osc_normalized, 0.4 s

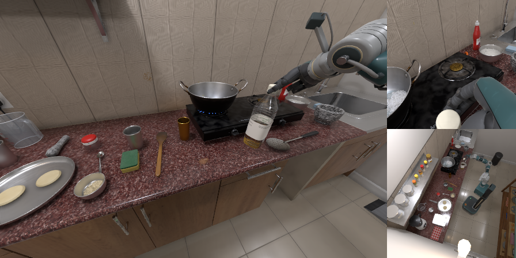R 620 -274 1142, 43 51 -75, 77 -64 0, 27, tips 15 23 124, 23 65 126, 7 65 125, -10 43 56, -22 42 51. Base. Head 2 35. Camera 142 -1 1294, 82 3 -58, 4 -100 0

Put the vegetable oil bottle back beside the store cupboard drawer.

[0.026, -0.022, -0.147, 0.000, 0.000, 0.000, 0.75, 0.000, 0.000, 0.000, 0.000, 0.000, 0.000, 0.000, 0.000, 0.000, 0.000, 0.000, 0.000, 0.000, 0.000, 0.000, 0.000, 0.000, 0.000, 0.000, 0.000]
